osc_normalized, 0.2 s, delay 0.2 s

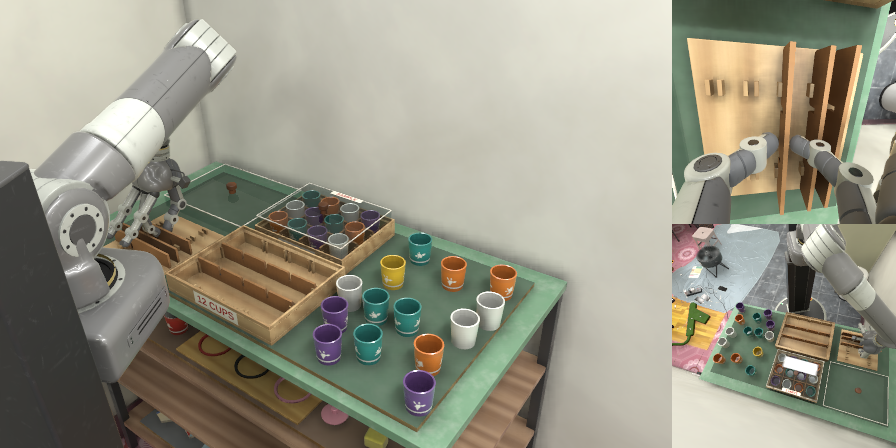R 620 193 62, -15 7 -99, -89 42 17, 12, tips 0 -19 176, 30 122 159, 0 17 178, -30 123 159. Base. Camera -530 -535 835, 83 21 -52, 22 -98 -5

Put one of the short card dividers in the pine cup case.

[0.000, 0.000, 0.000, 0.000, 0.000, 0.000, 0.98, 0.000, 0.000, 0.000, 0.000, 0.000, 0.000, 0.000, -0.014, -0.005, 0.000, 0.000, 0.000, 0.000, 0.000, 0.000]
